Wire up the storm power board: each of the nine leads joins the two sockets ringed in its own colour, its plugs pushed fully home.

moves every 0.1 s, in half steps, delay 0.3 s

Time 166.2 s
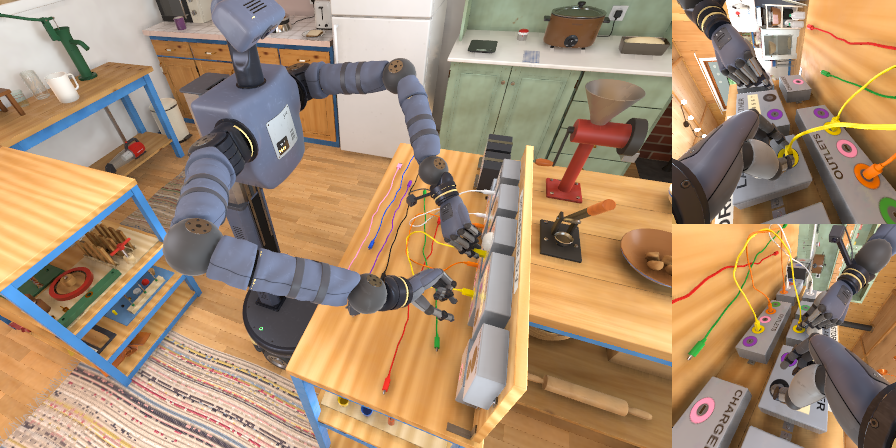C545 R553665347576557470537500593014t515526624i515568625m506543574r490540566l479539560e437602341 L576665386571562467540503592003t514465624i516439626m506455563r489457555l477458551e539600494

Ri499503501 Lt501505500i500495499m500500502r500501501l500501501
Lt501506500i500494499m500501503r500501502l501502505
Li500497499m500501505r501502506l501501503
Li500499500m500502508r500501504l501501505
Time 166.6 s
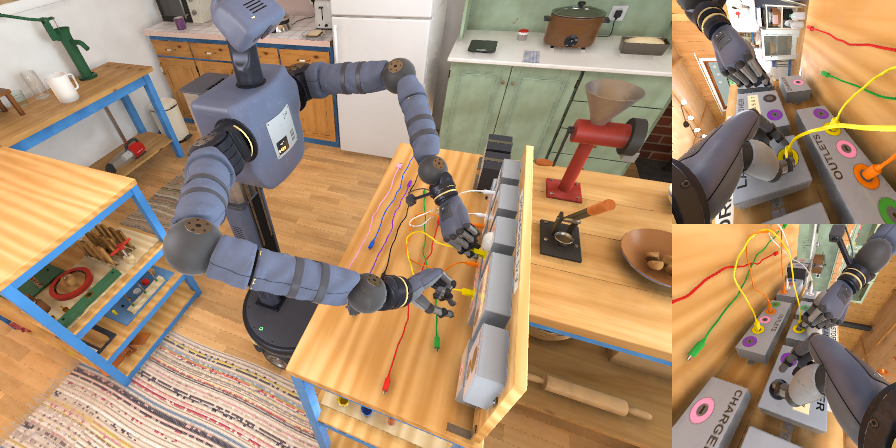C545 R553665347576557470537500593006t515532624i516563625m506543574r490540566l479539560e437602341 L576665386571562467540503592009t514469624i515435626m506454562r489457556l477458551e539600495

Lm500501504r500501506
R493498504 L491498503t500501500m500500502r500501505l500500502
R474492511 L468492513i500501500m500500502l500500502
R455490517500504500500 L450488527500496500500r500500502
